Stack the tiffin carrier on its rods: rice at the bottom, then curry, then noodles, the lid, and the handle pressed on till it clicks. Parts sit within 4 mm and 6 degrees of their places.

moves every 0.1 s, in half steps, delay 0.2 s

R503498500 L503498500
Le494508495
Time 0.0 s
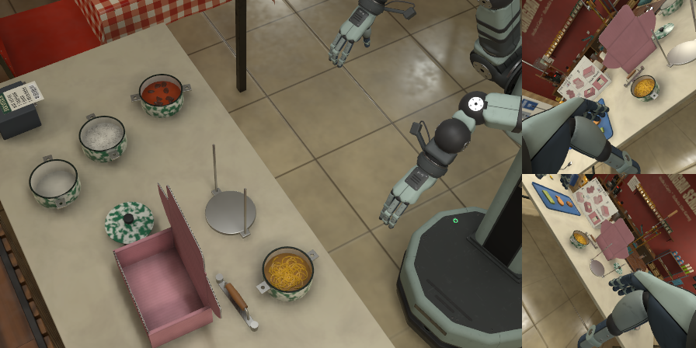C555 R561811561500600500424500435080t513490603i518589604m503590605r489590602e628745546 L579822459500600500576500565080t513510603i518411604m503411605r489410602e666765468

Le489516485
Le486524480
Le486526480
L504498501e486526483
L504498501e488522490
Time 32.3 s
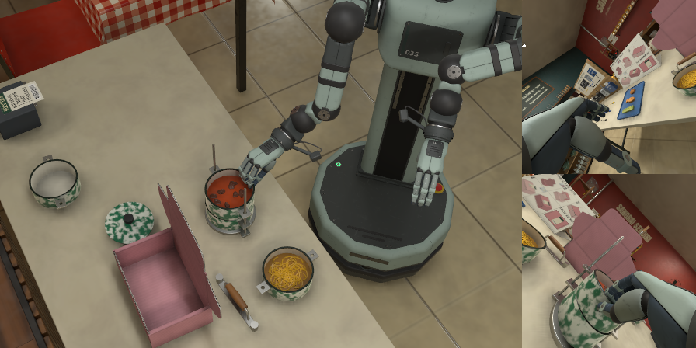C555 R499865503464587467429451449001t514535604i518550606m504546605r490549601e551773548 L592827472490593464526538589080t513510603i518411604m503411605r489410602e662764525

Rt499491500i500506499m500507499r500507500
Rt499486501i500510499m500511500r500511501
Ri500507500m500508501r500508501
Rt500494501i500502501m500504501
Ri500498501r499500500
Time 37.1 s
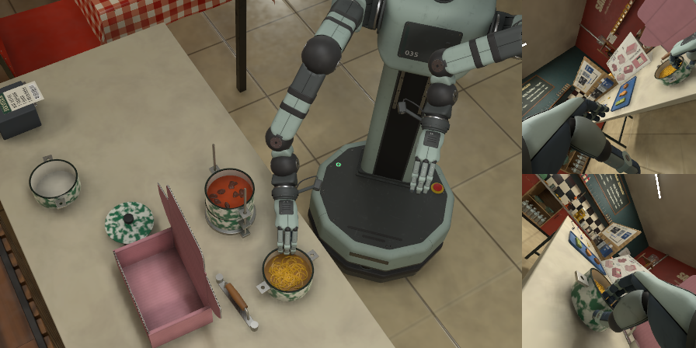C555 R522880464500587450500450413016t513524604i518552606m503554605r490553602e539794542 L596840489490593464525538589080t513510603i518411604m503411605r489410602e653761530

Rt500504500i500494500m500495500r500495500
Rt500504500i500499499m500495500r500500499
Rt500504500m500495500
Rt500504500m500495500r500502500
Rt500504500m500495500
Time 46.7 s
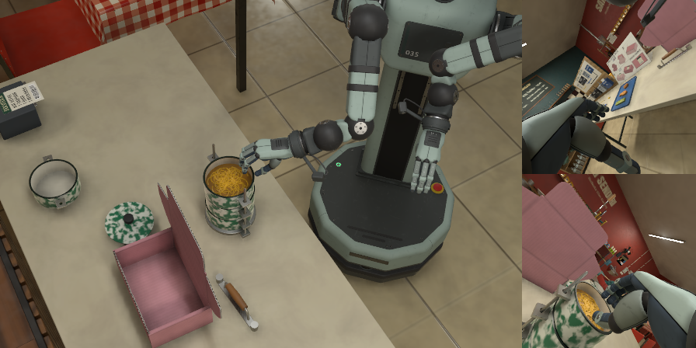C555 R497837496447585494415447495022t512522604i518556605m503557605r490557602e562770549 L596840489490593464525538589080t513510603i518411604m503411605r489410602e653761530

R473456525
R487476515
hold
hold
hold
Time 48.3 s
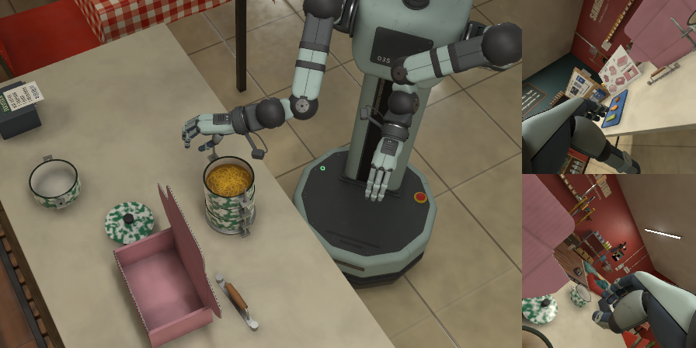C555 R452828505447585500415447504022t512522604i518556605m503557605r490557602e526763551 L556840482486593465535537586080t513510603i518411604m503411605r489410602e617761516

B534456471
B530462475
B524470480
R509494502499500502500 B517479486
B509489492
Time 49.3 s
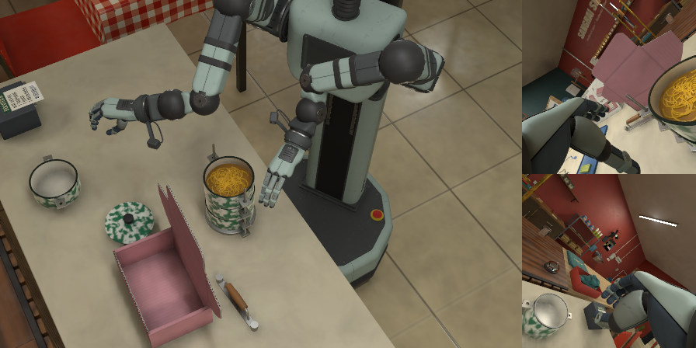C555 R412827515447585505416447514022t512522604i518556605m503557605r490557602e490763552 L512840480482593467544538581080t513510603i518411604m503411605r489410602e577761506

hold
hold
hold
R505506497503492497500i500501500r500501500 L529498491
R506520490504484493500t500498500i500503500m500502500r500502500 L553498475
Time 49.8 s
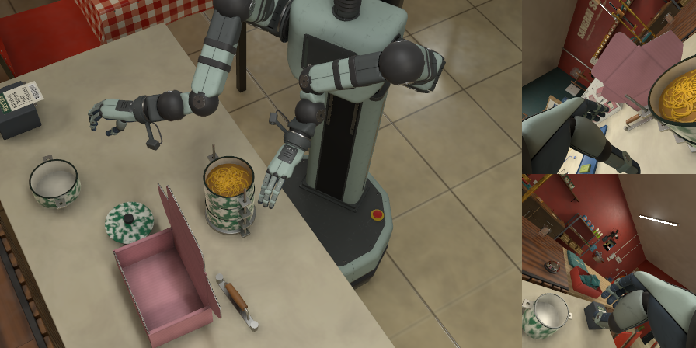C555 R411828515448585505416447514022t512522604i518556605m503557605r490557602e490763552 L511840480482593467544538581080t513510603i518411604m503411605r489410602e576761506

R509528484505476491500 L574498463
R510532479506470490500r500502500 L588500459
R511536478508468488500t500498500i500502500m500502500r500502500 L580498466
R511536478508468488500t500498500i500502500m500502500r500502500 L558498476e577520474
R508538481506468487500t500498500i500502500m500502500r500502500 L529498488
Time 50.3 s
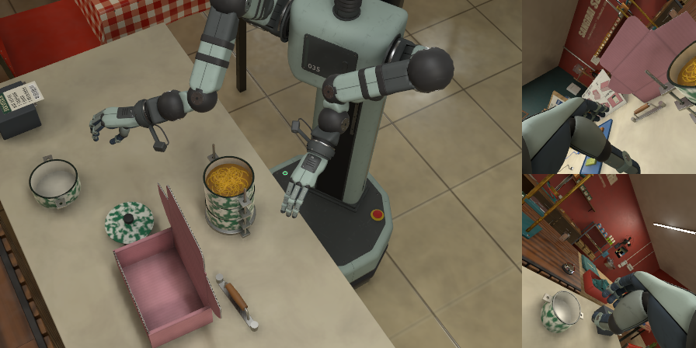C555 R413836509455589499411455491027t512520604i518559605m503559605r490560602e486761555 L530840470482593467544538581080t513510603i518411604m503411605r489410602e598761499

R506538481506468487500t500498500i500502500m500502500r500502500 L507500498
R503538481509468487500t501497500i500502500m500502500r500502500 L497500503500498500500
R504538480509468487500 L499498504
R507536480506468487500t500497500i500502500m500503500r500502500
R510534479506468487500t500498500
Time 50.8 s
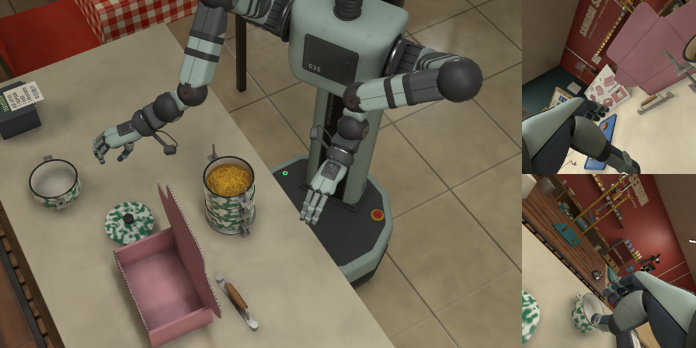C555 R415846504467594495413467463032t512517604i518562605m503562605r490562602e479762558 L534840468482593467544538582080t513510603i518411604m503411605r489410602e603763498

R508530481508468488500t500497500i500503500m500503500r500503500
R506528484508468488500t500498500i500502500
R504528483506468487500t500498500i500503500m500502500r500503500
R506530481507468485500
R510538477508470488500t500499500
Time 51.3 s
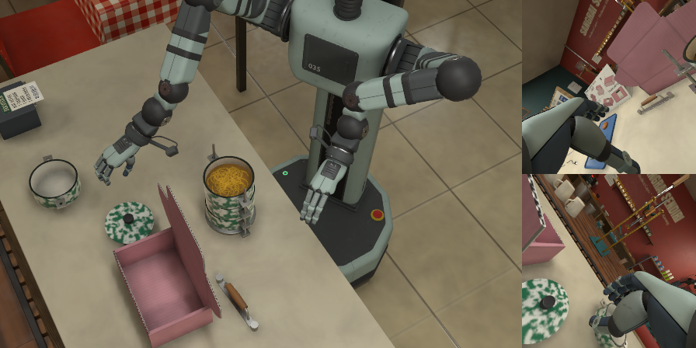C555 R418856498481598494426481436039t513514604i518565605m503565605r489565602e469765562 L534840468482593467544538582080t513510603i518411604m503411605r489410602e603763498

R513546469508470488500 L502500501
R513546466506468487500
R509538471506470487500
R507528480506476490500
R506520487504482493500
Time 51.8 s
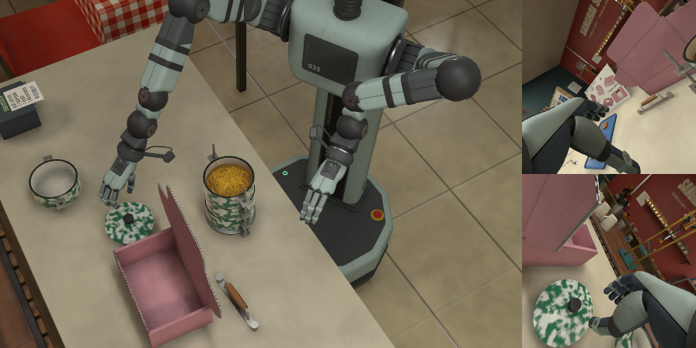C555 R421868490495600498447495415041t512513604i518567605m503566605r489567602e462776559 L534840468482593467544538582080t513510603i518411604m503411605r489410602e603763498

R507510492501490496500
hold
hold
hold
hold
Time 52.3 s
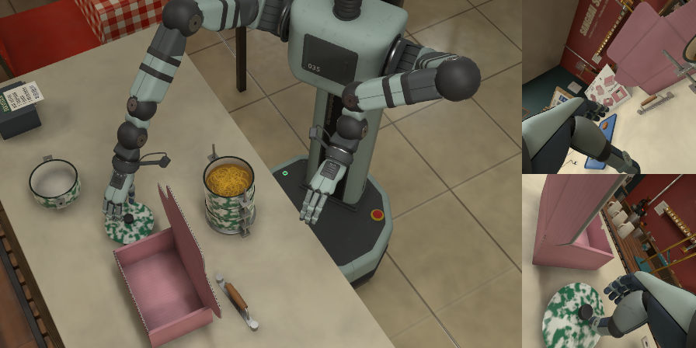C555 R422872487500600500457500410041t512513604i518567605m503566605r489567602e460779558 L534840468482593467544538582080t513510603i518411604m503411605r489410602e603763498

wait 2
R500500500
hold
R502498501
hold
R503500503
R505514507
R506530508500498500500
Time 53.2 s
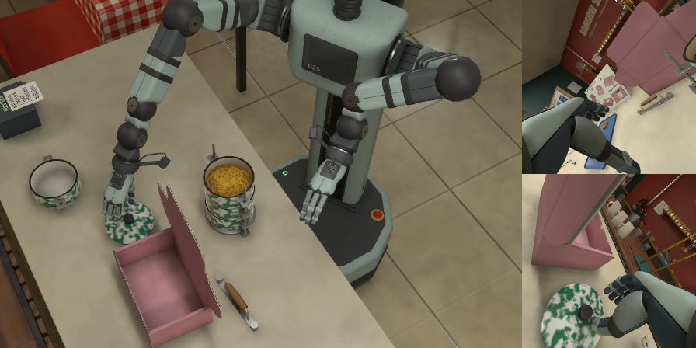C555 R421872486500600500457500410041t512513604i518567605m503566605r489567602e460780558 L534840468482593467544538582080t513510603i518411604m503411605r489410602e603763498

R505538507
R502540504t500502500i500498500m500499500r500498500
R502534501t500505500i500495500m500495500r500495500
R502524501
R503512503t500504500i500495500m500495500r500495500
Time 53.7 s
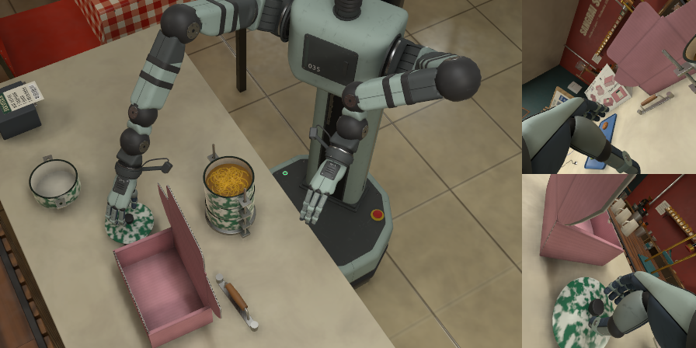C555 R422881488500600500457500410040t513513604i518566605m503566605r489566602e458786555 L534840468482593467544538582080t513510603i518411604m503411605r489410602e603763498

Rt500504500i500495500m500496500r500495500
Ri500495500m500496500r500495500
Rt500503500i500495500m500496500r500496500
Rt500504500i500495500m500496500r500496500
Ri500501500m500496500r500496500
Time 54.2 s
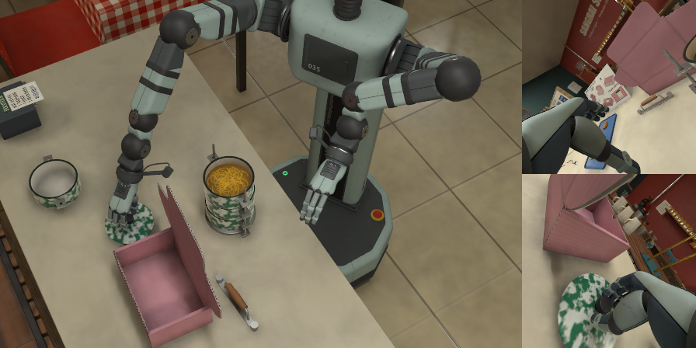C555 R422884488500600500458500409027t513519604i518558605m503559605r490558602e458787555 L534840468482593467544538582080t513510603i518411604m503411605r489410602e603763498

Rt500504500i500502500m500496500r500496500
Rt500499500m500496500r500496500
Rt500503500i500497500m501500500r500496500
Rt500508498i500494499m500499499
Rt501514496i499491498m500498498
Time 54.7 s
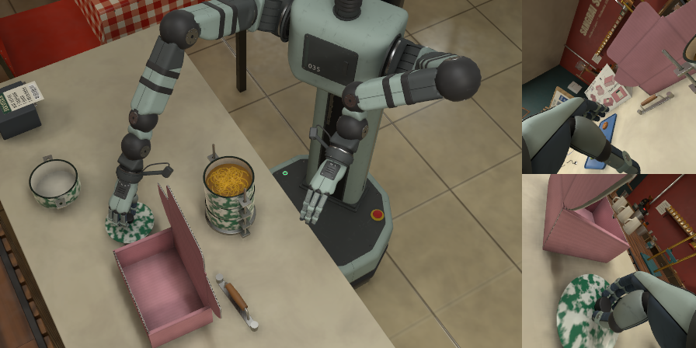C555 R422884488500600500457500409023t513521605i518558605m503555605r490553602e458787555 L534840468482593467544538582080t513510603i518411604m503411605r489410602e603763498

Rt501514496m500496498
Rt501509498i499494499m500496499r500499500
hold
R502494501
R502478501
R503460505
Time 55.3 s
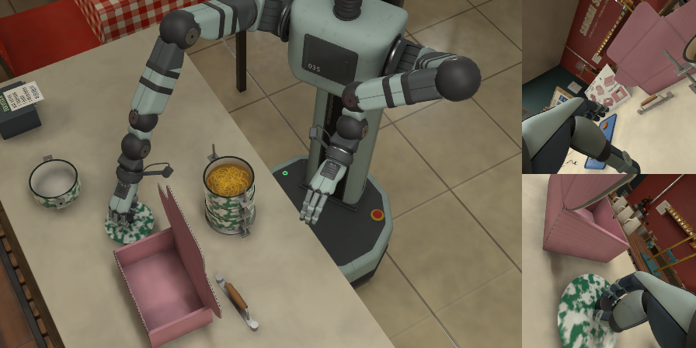C555 R422884488500600500458500409019t513523604i517555606m503555605r490550602e458787555 L534840468482593467544538582080t513510603i518411604m503411605r489410602e603763498

R508448515500504500500
R513440525500508500500
R520426535500512500500t500511497i500493498m501496499
R525412545500514500500t500513496i500492497
R526408549500514500500m501495498
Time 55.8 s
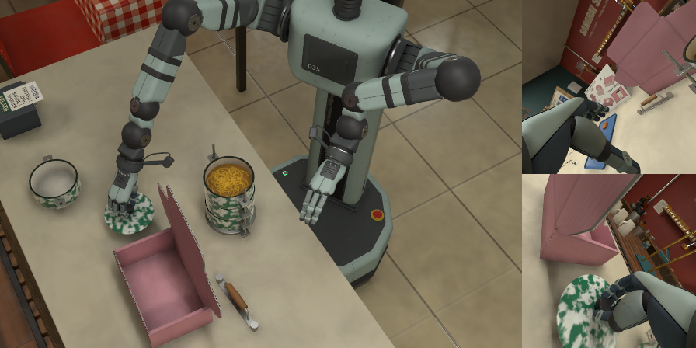C555 R424871491500600500454500411019t513523604i517555606m503555605r490550602e462773561 L534840468482593467544538582080t513510603i518411604m503411605r489410602e603763498

R527406552500514500500
R527406552503514500500
R528408548503514500500
R536408544500516500500
R545410539500520500500
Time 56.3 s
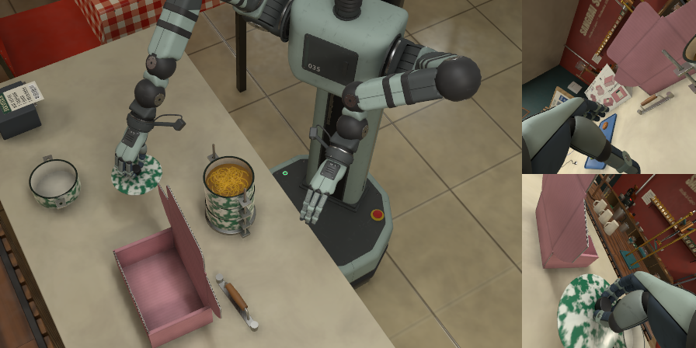C555 R431846505500600500442500419019t512523604i518555605m504555605r490550602e473753577 L534840468482593467544538582080t513510603i518411604m503411605r489410602e603763498

R564420526501520498500
R582432509501520498500
R593456487502520501500
R600476473502518501500t502513496m500495498
R601492463501516498500
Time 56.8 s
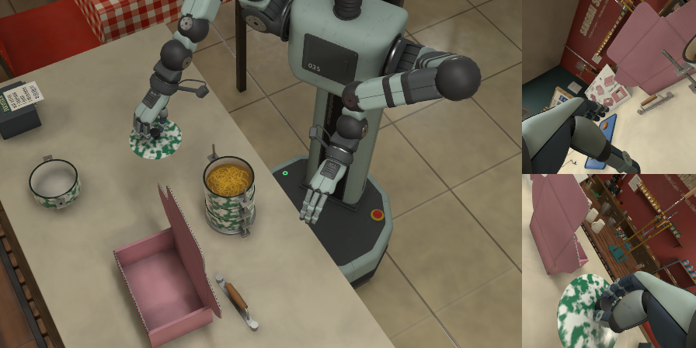C555 R447825511500600499427500431019t512523604i518555605m504555605r490550602e494743586 L534840468482593467544538582080t513510603i518411604m503411605r489410602e603763497

R599502456500516497500
R596510456498516499500e539514455
R593510456500514500500e518516455
R575506465500512500500e502516457
R556504475498508499500e496516465
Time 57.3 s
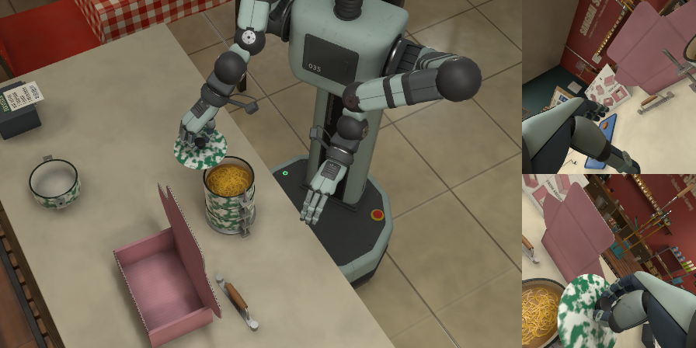C555 R477825498500600500417500445019t513524604i518555605m503555605r490550602e508745576 L534840468482593467544538582080t513510603i518411604m503411605r489410602e603763497

R530502489498504499500e497510479
R508498499e499504492
hold
hold
hold
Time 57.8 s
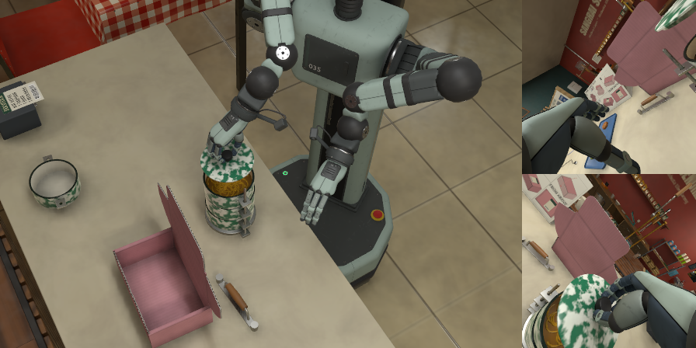C555 R485826495500600500414500448019t513523604i518555605m503555605r490550602e508746571 L534840468482593467544538582080t513510603i518411604m503411605r489410602e603763498

hold
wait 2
R499498504
hold
R499498504
hold
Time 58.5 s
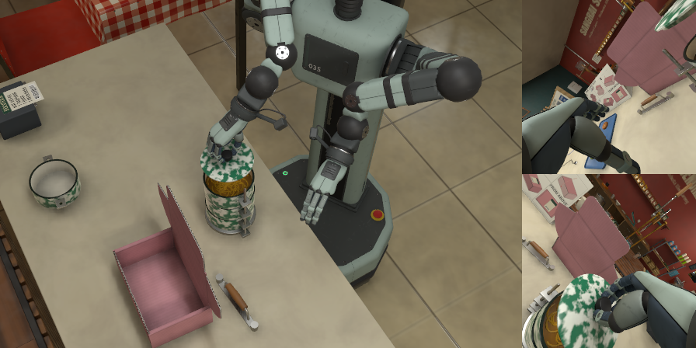C555 R485826495500600500415500448019t513523604i518555605m503555605r490550602e507746571 L534840468482593467544538582080t513510603i518411604m503411605r489410602e603763497

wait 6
R502518504502500501500e489508485
R503538505e480514475
R503552505502500501500e485518469
R503558505502500501500e493520465
R503550505e498518469
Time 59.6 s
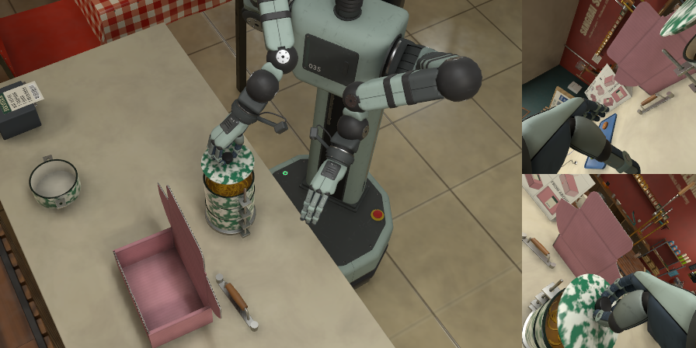C555 R485833495499600501415500448019t513524604i518555605m503555605r490550602e505749567 L534840468482593467544538582080t513510603i518411604m503411605r489410602e603763498

R502536504e497514476
R500526506e496512480
R499522504t501509498i500494499
Rt500503500i500498500m500499500
R500500503t500499500i500501500m500501500
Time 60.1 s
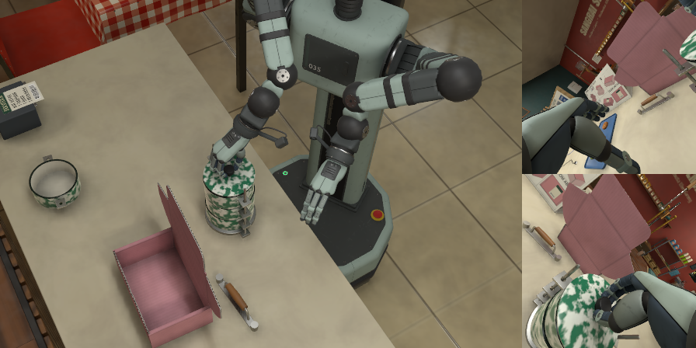C555 R485844496499600501415500448019t513523604i518555605m503555605r490550602e504752562 L534840468482593467544538582080t513510603i518411604m503411605r489410602e603763497

Rr500501500
Ri500501500m500501500r500502500
Rt500499500i500501500m500501500
R500498503t500497500i500503500m500503500r500504500
Rt500493500i500507500m500508500r500508500
Rt500494500m500506500r500511500
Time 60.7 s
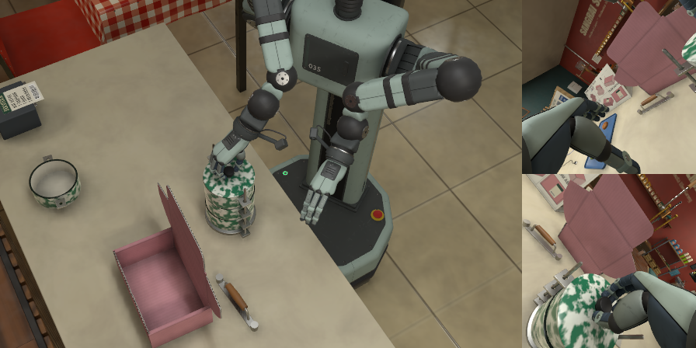C555 R485844496499600501415500448023t513521604i518557605m503557605r490551602e504752562 L534840468482593467544538582080t513510603i518411604m503411605r489410602e603763497

Rt500496500i500504500r500510500
Rt500499500r500506500
R499494502 L497500500500502500500t500499501i500502501m500502500r500502500
R497472503 L486508485503504497500t500495501i500505501m500505500r500505500
R491452508 L472520468507508495500t500492501i500508501m500508500r500508500
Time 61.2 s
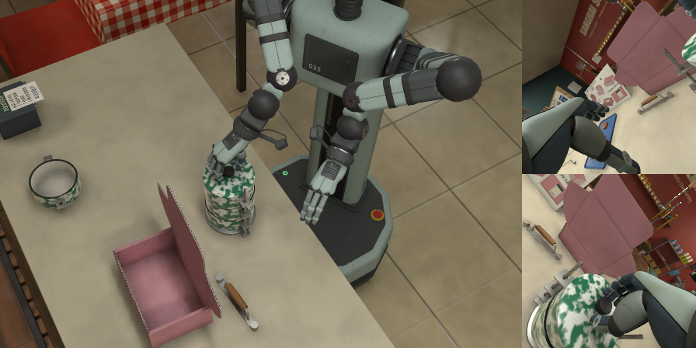C555 R485844496499600501415500448035t512515604i518563605m503563605r489563602e504752562 L534840468482593467544538582080t513510603i518411604m503411605r489410602e604763497

R463454521 L457530452509512492500t500490501i500510500m500510500r500510500
R432464536 L447538439511514491500t500489500i500510500m500511500r500511500
R410476546502500501500 L438542434512516489500t500489500i500510500m500512500r500511500
R403484551 L437542435513516490500t500489500i500511500m500512500r500511500
R403490551499500502500 L437542438513518490500t500497500i500503500m500505500r500506500
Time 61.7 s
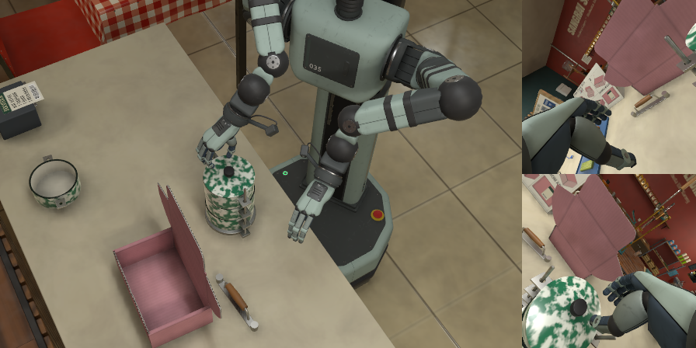C555 R475834501499600501415500448035t512515604i518563605m503563605r489564602e497747573 L524848455486596476554528580061t513498605i518424605m503423605r490423602e602774489

R403498551 L436542442515520489500t500485499i500507500m500503500r500506500
R406514551 L431544448512518489500t500499500i500501500m500501500r500501500
R410528549 L426546455511516491500t500497500i500505500m500505500r500504500
R426532540 L422548462512514492500t500493499i500505499m500504499
R447528528 L423546470511514491500t502474493i500515497m500508498
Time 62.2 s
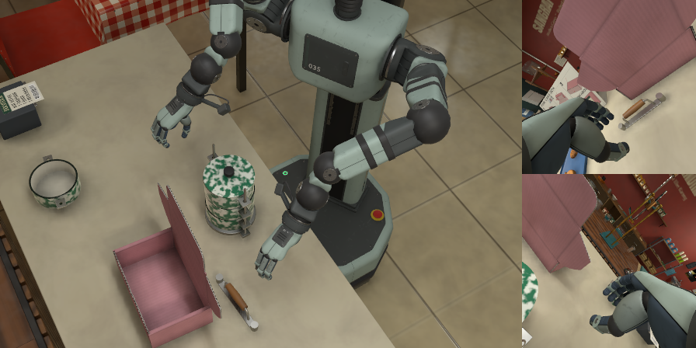C555 R446836516498600501415499448035t512515604i518563605m503563605r489564602e481747584 L504862438495600492570509571041t513487605i518433605m503432605r490433602e583787485

R473516516 L436538482508512494500t500499500i500501500m500501500
L455524491505508497500t500507501i500497501
L480510496
hold
L504498501
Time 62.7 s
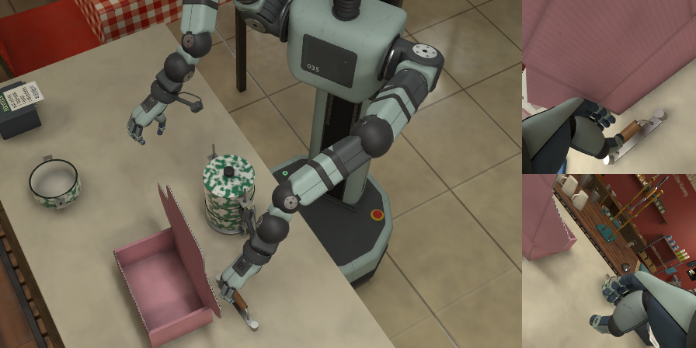C555 R438840519499600501415499448035t512515604i518563605m503563605r489564602e476749586 L489871433500600500576500564032t513481604i518438605m503436605r490435602e562802490

L503500500500500500500
L502500501
hold
hold
hold
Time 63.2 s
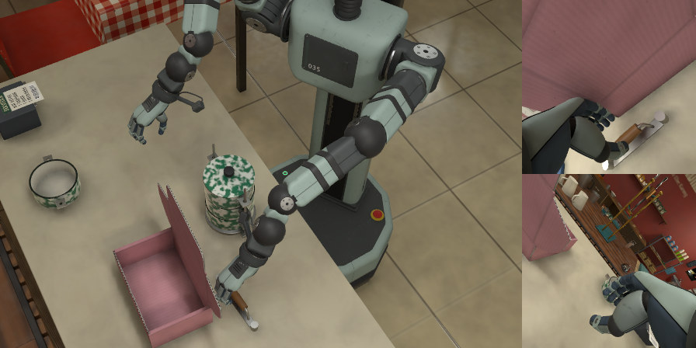C555 R439840519498600501415499448035t512515604i518563605m503563605r489564602e476749586 L488871433500600500576500564037t513485604i518436606m503436605r490435602e561803490

R506496502 L506496502
R507496501 L506496502
hold
hold
hold
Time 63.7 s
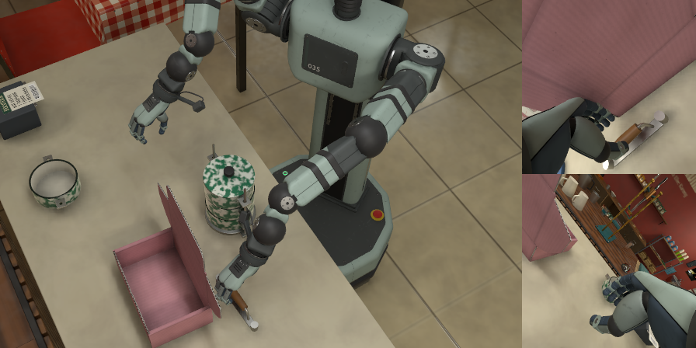C555 R439839519498600501415499448035t512515604i518563605m503563605r489564602e476749586 L489871433500600500576500565037t513485604i518436606m503436605r490435602e562802490

L513516500
L520536499499500502500t500498500i500502500m500502500r500502500
L515550497t500495500i500506500m500505500r500505500
L508552499r500505500
L502544504t500495500i500506500m500505500r500505500
L500530503t500496500i500506500m500505500r500505500
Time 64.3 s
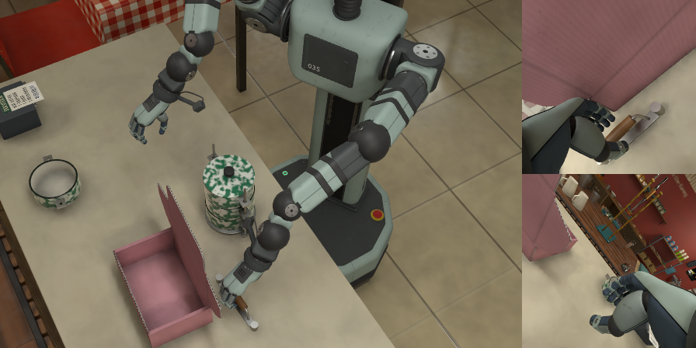C555 R439839519498600501415499448035t512515604i518563605m503563605r489564602e476749586 L491880432500600500576500565031t513483604i518439606m503439605r490438602e563807488

L502514501t500496500i500506500m500505500r500505500
Lt500496500i500506500m500505500r500505500
Lt500496500i500506500m500505500r500505500
Lt499496500i500506500m500505500r500505500
Lt499496500i500506500m500505500r500505500
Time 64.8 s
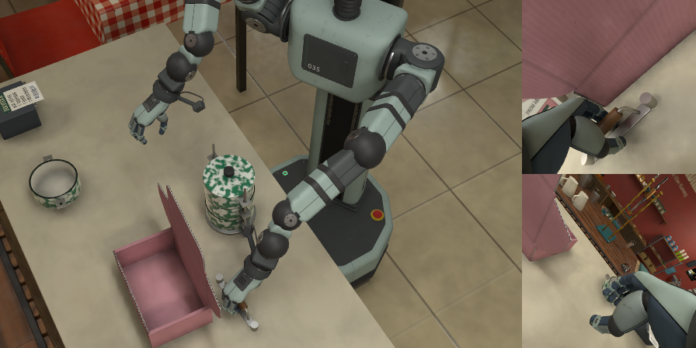C555 R439840519498600501415499448035t512515604i518563605m503563605r489564602e476749586 L491886432500600500576500565017t513477604i518448606m503446605r490445602e562811489

Lt500496500i500507500m500505500r500505500
Lt500495500i500506499m500505500r500505500
Lt500495500m500505500r500505500
Lt500495500m500505500r500505500
Lt500495500m500504500r500505500
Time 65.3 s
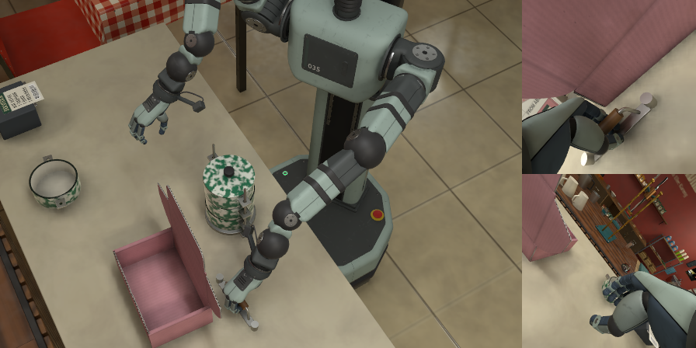C555 R439840519498600501415499448035t512515604i518563605m503563605r489564602e476749586 L491886432500600500576500565003t513471605i518457606m503453605r490453602e562811489

Lt500495500i500499501m500503500
Lt502483493i499510496m500504497r500505500
Lt505467480i498521488m501509494r500504500
Lt508458466i497531479m501512491
L503494503t508462469r502509495
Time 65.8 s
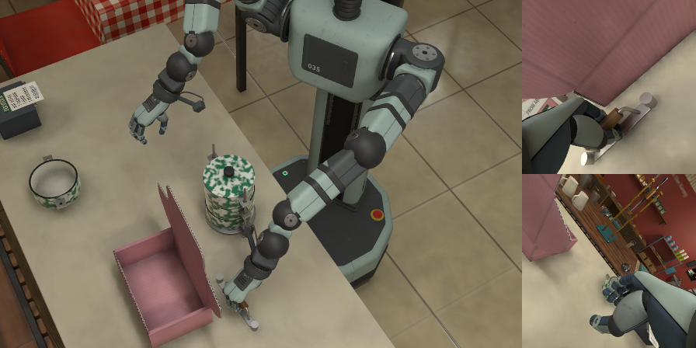C555 R439840519498600501415499448035t512515604i518563605m503563605r489564602e476749586 L491886432500600500576500565000t512465604i518457606m504459604r489459603e562811489

L505478504t507465472m499511493r502510494
L503460505t508467474
L502448510r501504498
L503440518i497527482r501501500
L502422528500502500500t509466473e517450499
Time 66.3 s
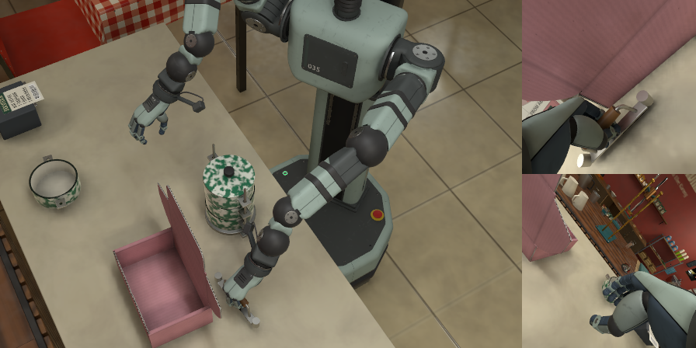C555 R439840519498600501415499448035t512515604i518563605m503563605r489564602e476749586 L491880432500600500576500565000t511460601i518460604m504460603r490466599e564805488

L501408535
L500400537500502500500r501503499
L500400540501504498500
L499404544
L498406551502502501500i497527481
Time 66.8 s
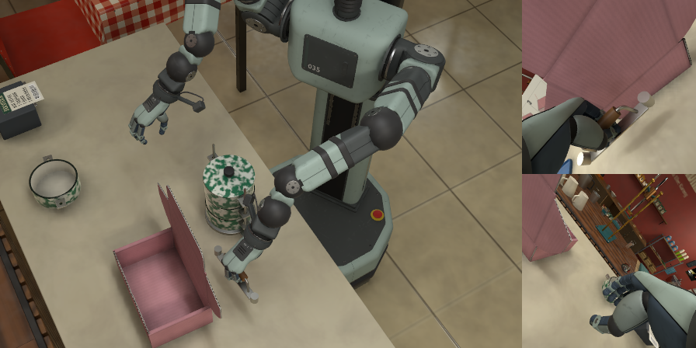C555 R439839519498600501415499448035t512515604i518563605m503563605r489564602e476749586 L490857441500600499577501563000t511460601i518461604m504460603r490465601e570787490

L498414564502502501500
L497424574500502500500
L496438584t510466474
L494452593501504498500e506466524
L495470598
